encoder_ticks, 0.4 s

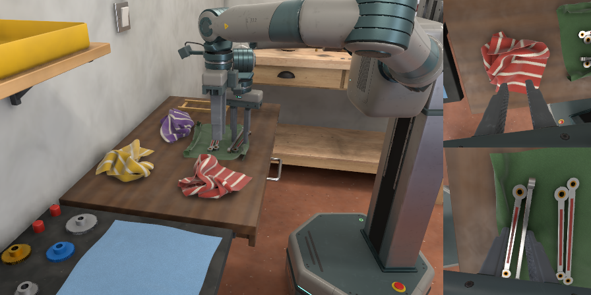R joints 89 5 -92 97 -91 88 22, 525 92 825, 0 0 -100, 94 -34 0, 28. L joints 123 50 -121 100 110 -83 31, 595 345 961, -1 0 -100, -22 -98 0, 30. Torso joints 591. Base. Camera 594 1177 1333, -1 -89 -45, -100 1 1
3061,2109,1003,3155,1009,3051,2295,28,3452,2620,674,3190,3298,1106,2397,30,591,0,0,2048

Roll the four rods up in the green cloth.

3061,2108,1003,3153,1011,3052,2294,25,3452,2620,674,3190,3298,1106,2397,30,591,0,0,2048
